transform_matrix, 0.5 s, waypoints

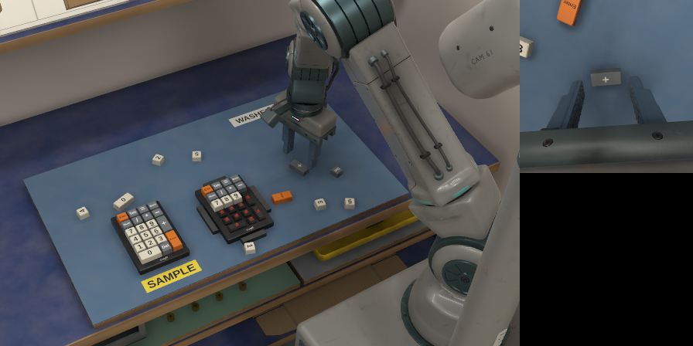R 493 -5 56, 1 0 -100, 96 28 1, 48. Camera -366 642 1104, 58 -38 -72, -52 -85 3
matrix: -0.283 0.959 0.012 0.493 0.959 0.283 0.002 -0.005 -0.001 0.012 -1.000 0.056; gripper: 0.048

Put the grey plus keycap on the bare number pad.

matrix: -0.292 0.956 0.011 0.493 0.956 0.292 0.002 -0.004 -0.001 0.011 -1.000 0.031
